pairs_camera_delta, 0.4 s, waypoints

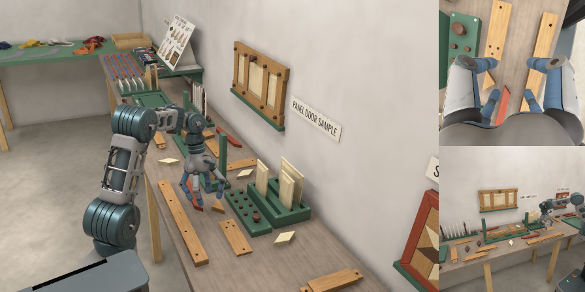R -53 173 1272, 14 96 24, -97 8 24, 84, tips 0 -52 157, 52 0 158, 0 51 158, -51 0 157. Base. Camera 888, 2 -87 -49

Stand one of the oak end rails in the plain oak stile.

position x=+0 y=+0 z=+1 grip=+1 index index_x=+1 index_y=+0 index_z=+0 middle middle_x=+0 middle_y=+0 middle_z=+0 ring ring_x=+0 ring_y=+0 ring_z=+0 | base forward=-102 left=-4 turn_left=+4.5
